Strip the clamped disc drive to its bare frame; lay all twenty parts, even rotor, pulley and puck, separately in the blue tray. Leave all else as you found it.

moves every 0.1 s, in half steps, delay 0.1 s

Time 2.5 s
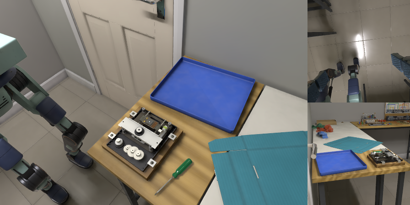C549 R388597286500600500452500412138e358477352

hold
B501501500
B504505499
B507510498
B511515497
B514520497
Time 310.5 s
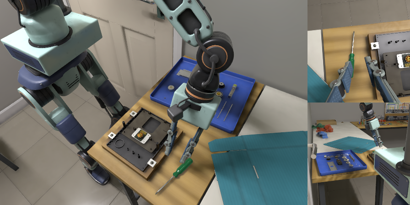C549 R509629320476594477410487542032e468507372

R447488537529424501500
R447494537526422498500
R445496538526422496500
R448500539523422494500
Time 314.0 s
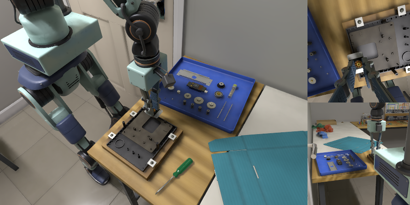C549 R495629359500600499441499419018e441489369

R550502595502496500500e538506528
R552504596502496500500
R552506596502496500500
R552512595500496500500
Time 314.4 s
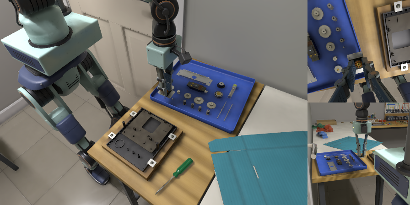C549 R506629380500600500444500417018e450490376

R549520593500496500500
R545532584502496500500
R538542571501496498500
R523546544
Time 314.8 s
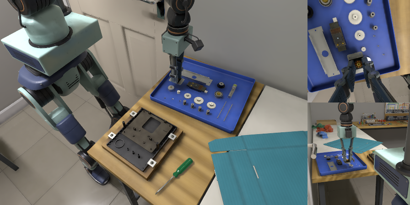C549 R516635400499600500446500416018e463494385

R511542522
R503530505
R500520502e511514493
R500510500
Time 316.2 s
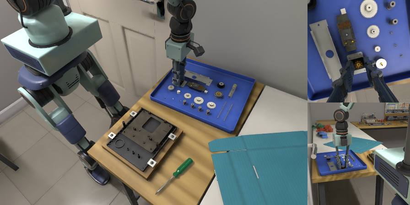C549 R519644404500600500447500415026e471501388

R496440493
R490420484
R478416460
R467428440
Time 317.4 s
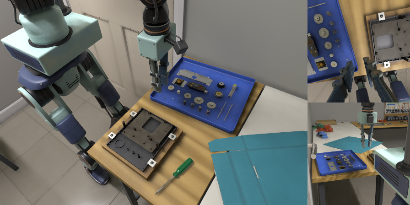C549 R500616369501600501447501415026e438483377

R495500489
hold
hold
hold
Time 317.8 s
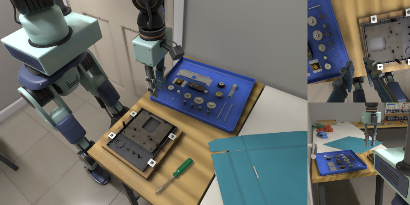C549 R498616366500600500447501415026e437483376

hold
hold
hold
hold
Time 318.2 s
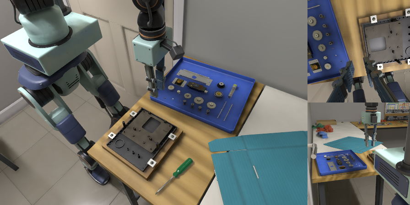C549 R498616366500600500447500415026e437483376

hold
hold
hold
hold
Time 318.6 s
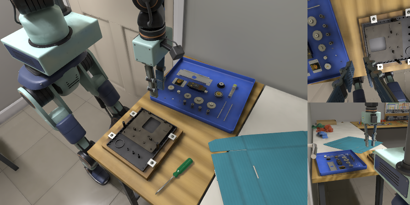C549 R498616366500600500447500415026e437483376

done
